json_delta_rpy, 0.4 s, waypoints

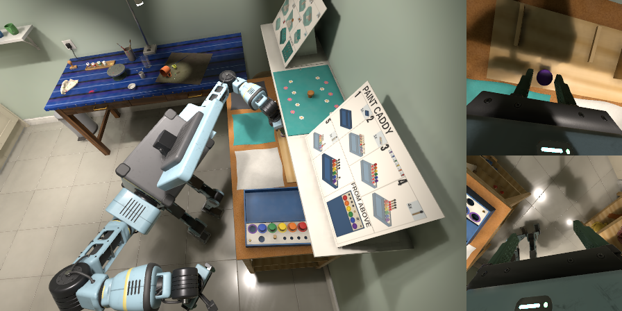R 469 -334 233, 0 0 -100, 0 -100 0, 110. L 412 541 68, 33 24 -91, 54 -84 -2, 43. Base. Camera 672 -261 1127, -35 41 -84, 87 48 -12

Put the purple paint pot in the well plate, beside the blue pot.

{"right": {"position": {"x": 0.1, "y": -0.1, "z": -0.1}}, "left": {"position": {"x": 3.9, "y": 2.7, "z": -9.6}, "rotation": {"roll": 0.1, "pitch": -0.6, "yaw": 0.0}, "grip": 0.37}}
